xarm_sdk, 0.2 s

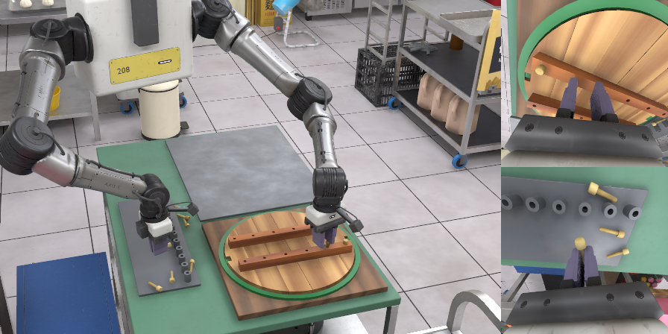R 406 -128 917, 0 6 -100, 100 0 0, 6. L 612 248 935, 0 0 -100, 0 -100 0, 24. Base. Camera 1705 -666 1982, -73 46 -51, 52 85 1
right.set_servo_cartesian([405.8, -128.4, 917.3, 180.0, -3.2, 90.0])
right.set_gripper_position(50)
left.set_servo_cartesian([611.6, 247.9, 935.1, -179.9, 0.1, 0.3])
left.set_gripper_position(218)
base.move(0.0, 0.0, 0.0)

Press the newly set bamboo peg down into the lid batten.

right.set_servo_cartesian([435.0, -83.0, 930.1, 180.1, -11.2, 90.0])
right.set_gripper_position(4)
left.set_servo_cartesian([609.3, 248.1, 915.8, -180.0, 0.2, 0.2])
left.set_gripper_position(221)
base.move(-0.1, 0.0, 0.0)
